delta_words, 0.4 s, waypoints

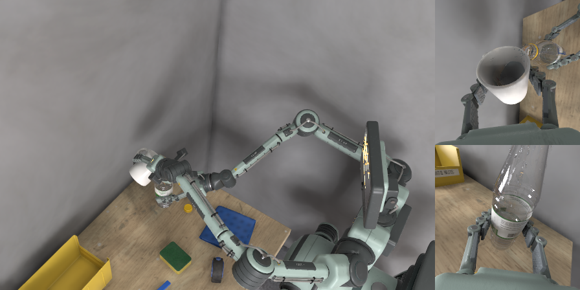R -108 1334 945, -94 34 -2, -2 0 100, 60. L -151 1172 922, -44 69 58, 72 65 -23, 77. Camera 1402, 5 75 66, 100 -7 0

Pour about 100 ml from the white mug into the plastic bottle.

R down 1 tipaway 0 close 4 L left 1 down 2 near 2 tipaway 2 tipright 3 close 9
